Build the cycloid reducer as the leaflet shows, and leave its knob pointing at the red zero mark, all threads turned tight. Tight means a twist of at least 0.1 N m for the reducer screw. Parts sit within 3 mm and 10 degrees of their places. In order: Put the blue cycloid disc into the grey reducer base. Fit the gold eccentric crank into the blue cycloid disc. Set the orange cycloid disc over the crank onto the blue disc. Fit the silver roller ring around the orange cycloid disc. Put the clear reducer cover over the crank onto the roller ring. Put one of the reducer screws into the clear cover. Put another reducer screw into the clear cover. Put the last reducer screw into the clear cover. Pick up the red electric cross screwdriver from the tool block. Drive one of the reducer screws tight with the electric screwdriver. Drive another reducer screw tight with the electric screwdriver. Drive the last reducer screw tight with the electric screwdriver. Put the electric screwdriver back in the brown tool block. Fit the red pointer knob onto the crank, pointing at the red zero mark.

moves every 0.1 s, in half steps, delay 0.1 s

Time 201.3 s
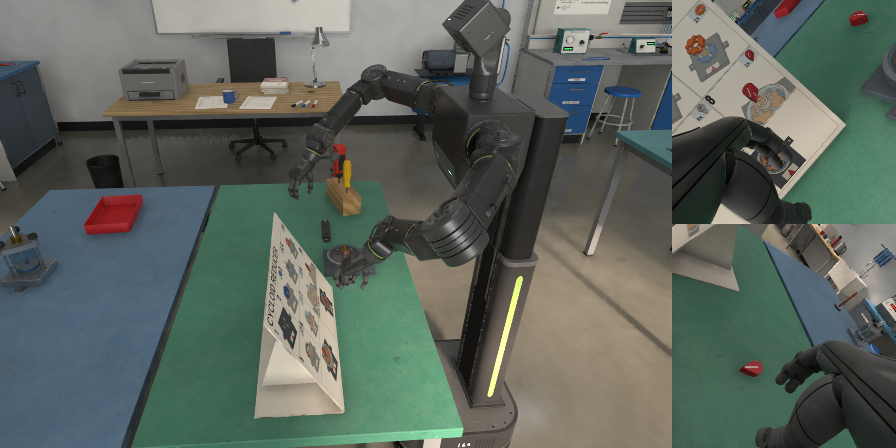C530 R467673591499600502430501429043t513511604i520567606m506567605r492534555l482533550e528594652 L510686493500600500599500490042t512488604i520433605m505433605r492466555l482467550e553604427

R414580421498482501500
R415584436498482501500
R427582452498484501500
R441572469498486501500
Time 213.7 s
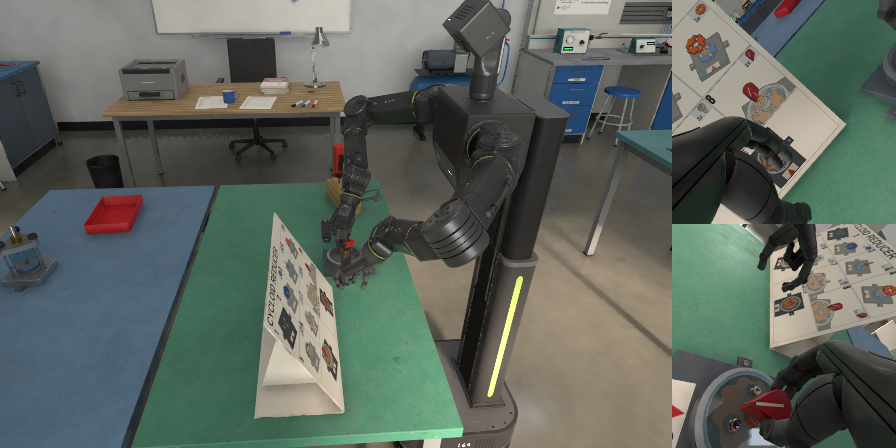C530 R505687548495600501460499408024t513519604i521555605m506556605r491536547l482535543e520614638 L510686493500600500599500490042t512488604i520433605m505433605r492466555l482467550e553604427

hold
hold
hold
R503504500500504500500
R503510500501506502500
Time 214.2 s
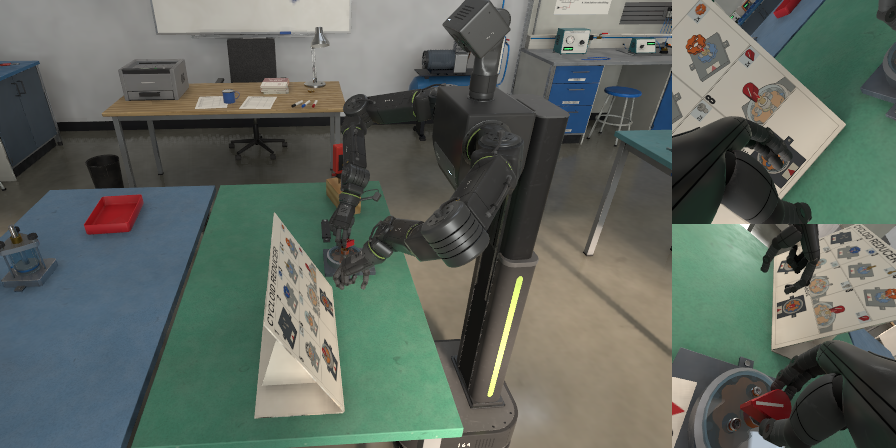C530 R505687548496600501461499408024t513519604i521555605m506556605r491536547l482535543e520613638 L510686493500600500599500490042t512488604i520433605m505433605r492466555l482467550e553604427

R503516500503508500500
R501516502503508500500
R501512502
hold
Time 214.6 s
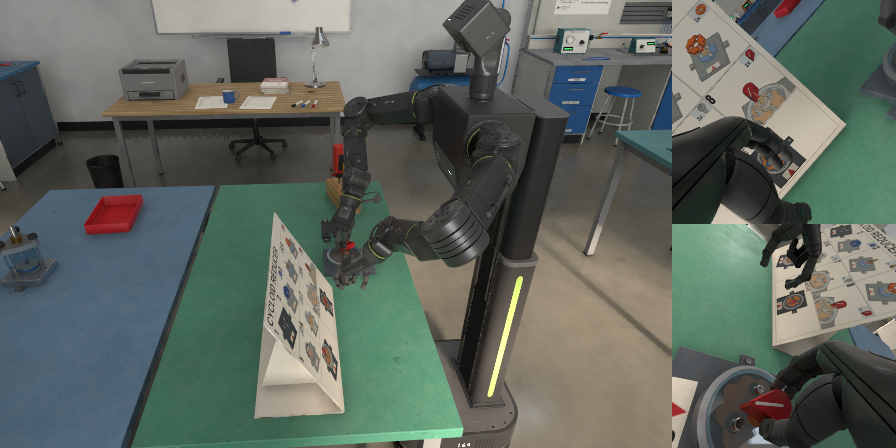C530 R505689548496600503458501409024t513519604i521555605m506556605r491536547l482535543e520616637 L510686493500600500599500490042t512488604i520433605m505433605r492466555l482467550e553604427

hold
hold
R501500502500510500500
R501500502500516500500
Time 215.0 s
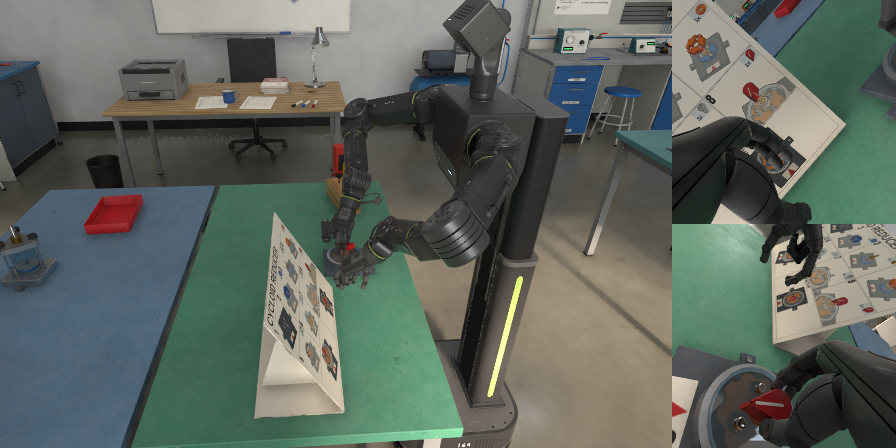C530 R505690548496600503456501410024t513519604i521555605m506556605r491536547l482535543e520616637 L510686493500600500599500490042t512488604i520433605m505433605r492466555l482467550e553604427

R501500502498516501500
hold
hold
R501500502500502500500
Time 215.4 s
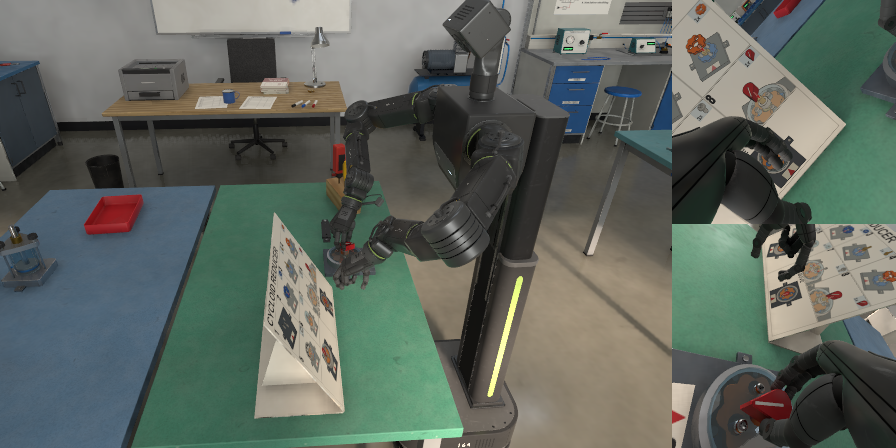C530 R505690548495600503450500413024t513519604i521555605m506556605r491536547l482535543e521619637 L510686493500600500599500490042t512488604i520433605m505433605r492466555l482467550e553604427

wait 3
Rt500505499i499497499m500498499
Rt500501500i500499500m500499500
Rt500499500i500501500m500501500
Rt500498500i500502500m500502500
Rt500498500i500503500m500503500
R501500502t500497500i500503500m500503500
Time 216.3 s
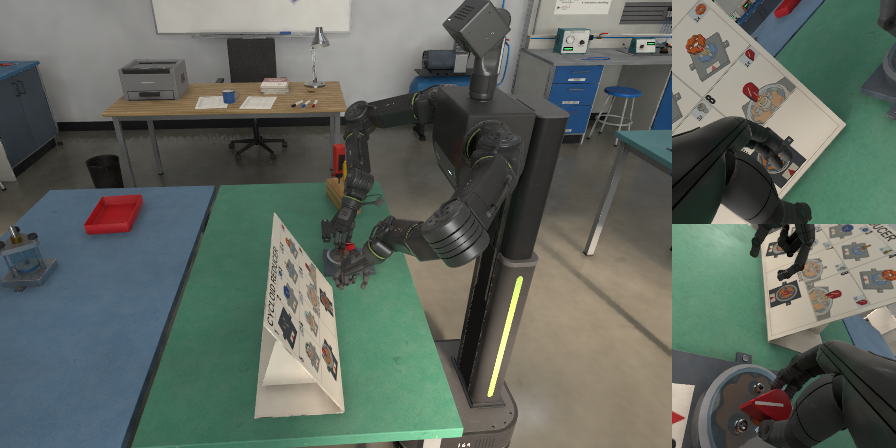C530 R505690548496600503450500414027t513517605i521557605m506557605r491536547l482535543e521619637 L510686493500600500599500490042t512488604i520433605m505433605r492466555l482467550e553604427

Rt500493500i500510500m500509500r500500501l500499502
Rt500495500i499509500r500498505l501498503
Rr500499504l500498505
Rl500499502
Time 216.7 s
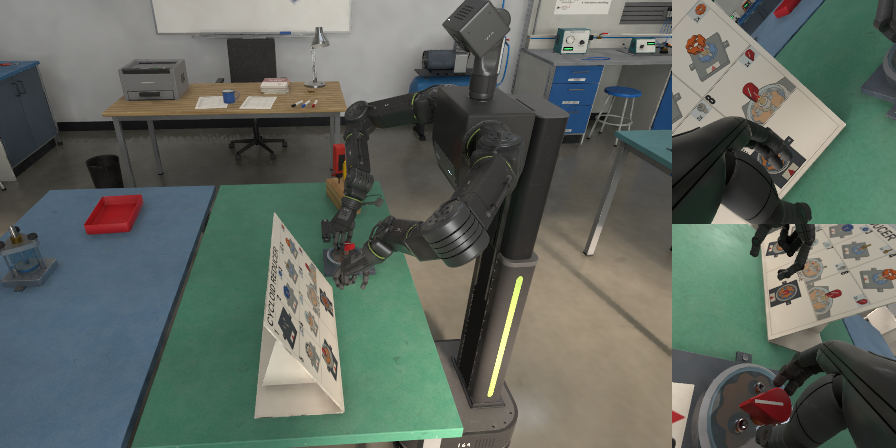C530 R505690548496600503450500414042t513511605i521566606m506566605r491535550l482534545e521619637 L510686493500600500599500490042t512488604i520433605m505433605r492466555l482467550e553604427

Rr500500502l500500501
Rm500501501l501500502
R501488502r500500502l501500503
R501470502r500500502
R501450504t499495500i500506500m500505500e491462508
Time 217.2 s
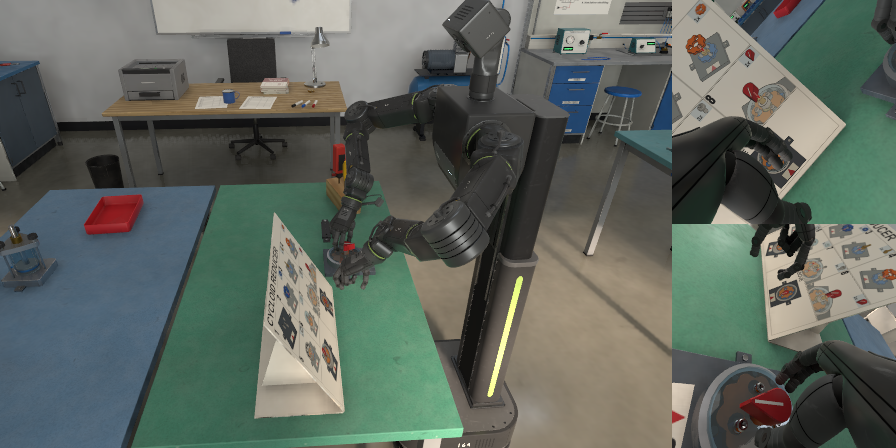C530 R505689548496600503450500414044t513511604i520567605m506568606r491535553l482533549e521618637 L510686493500600500599500490042t512488604i520433605m505433605r492466555l482467550e553604427

R496434511t499489500i500511500m500511500r500500501e493448517
R489428528499500498500t500484500i500515500m500516500e502440530
R475426551497500497500t500483499i500516499m499517500r500499501
R465432575
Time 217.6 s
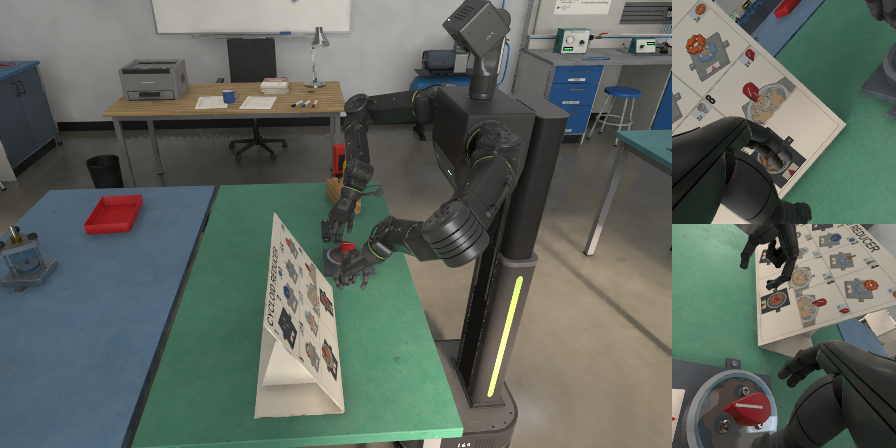C530 R504679550496600503450500414070t513498605i520581606m506581606r491535554l482533550e521609642 L510686493500600500599500490042t512488604i520433605m505433605r492466555l482467550e553604427

R456440593498500494500
R453450599
R455458595498500494500
R461464584497500497500
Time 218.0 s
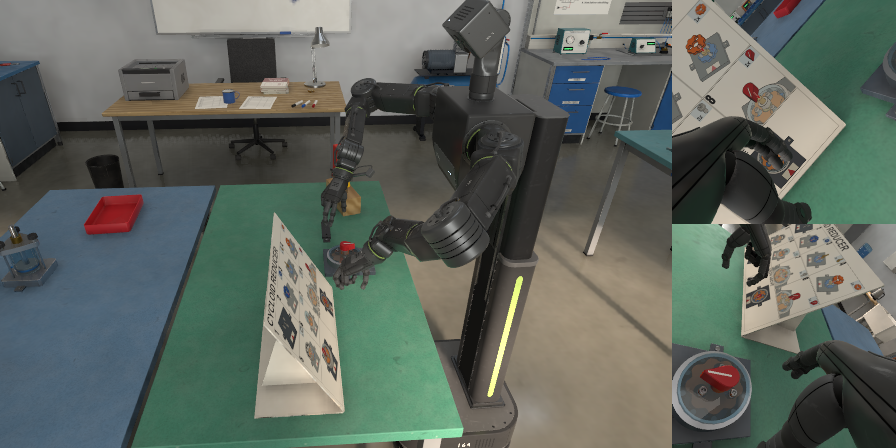C530 R498671562498600501450500414080t512490603i520589604m505589606r492534555l482533550e527601650 L510686493500600500599500490042t512488604i520433605m505433605r492466555l482467550e553604427

R468470567
R478478548499500498500
hold
hold
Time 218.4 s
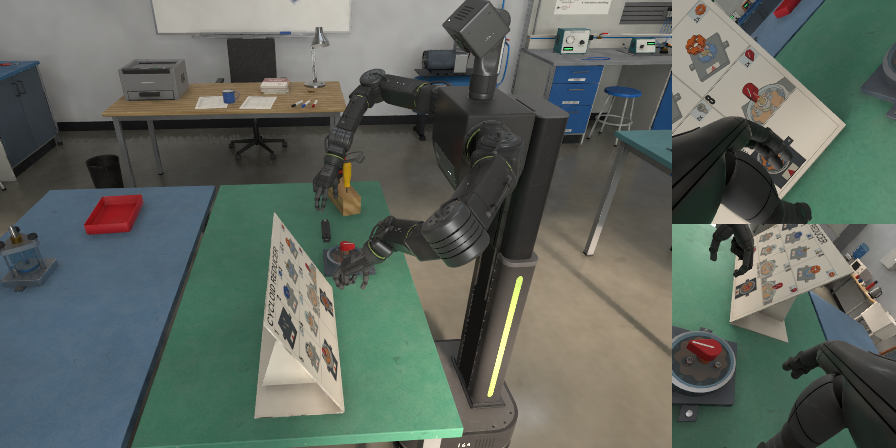C530 R492666575500600500450500413080t512490603i520589604m505589606r492534555l482533550e534595658 L510686493500600500599500490042t512488604i520433605m505433605r492466555l482467550e553604427

hold
hold
hold
hold
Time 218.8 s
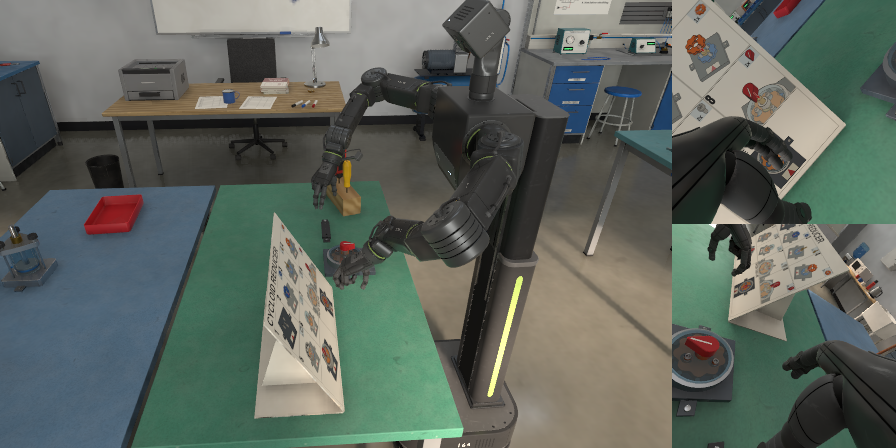C530 R491665575500600500450500413080t512490603i520589604m505589606r492534555l482533550e534595658 L510686493500600500599500490042t512488604i520433605m505433605r492466555l482467550e553604427

hold
hold
hold
hold
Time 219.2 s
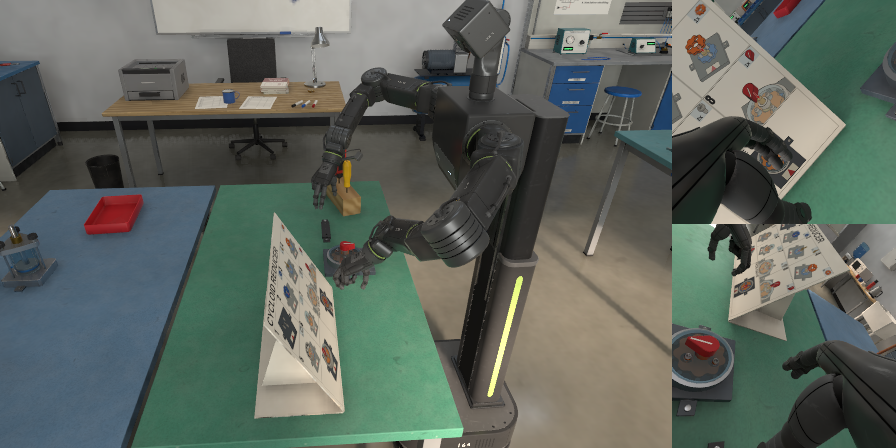C530 R491665575500600500450500413080t512490603i520589604m505589606r492534555l482533550e534595658 L510686493500600500599500490042t512488604i520433605m505433605r492466555l482467550e553604427

hold
hold
hold
hold
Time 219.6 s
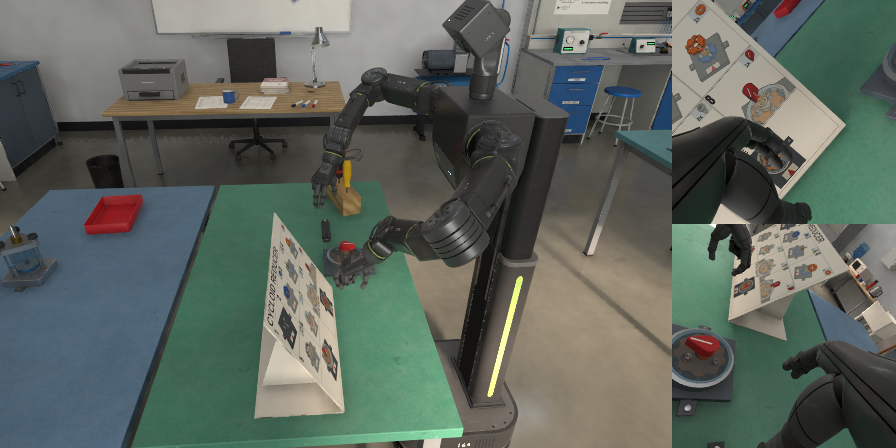C530 R491665575500600500450500413080t512490603i520589604m505589606r492534555l482533550e534595658 L510686493500600500599500490042t512488604i520433605m505433605r492466555l482467550e553604427

done
